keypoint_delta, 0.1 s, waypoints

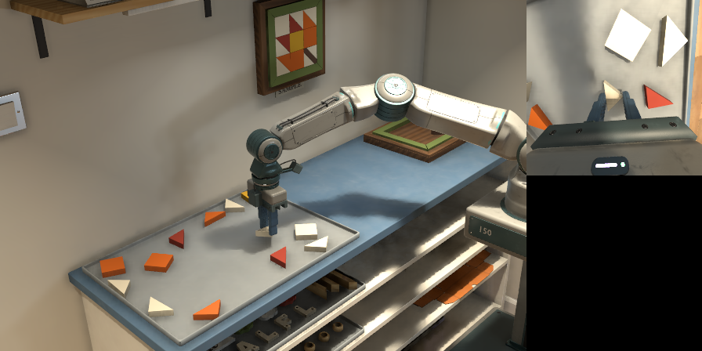R -27 867 1459, 0 100 0, 56 0 -83, 30. Base. Camera 918, -2 44 90, 100 5 0

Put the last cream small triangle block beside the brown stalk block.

R550470550502500496498500504 B500500500
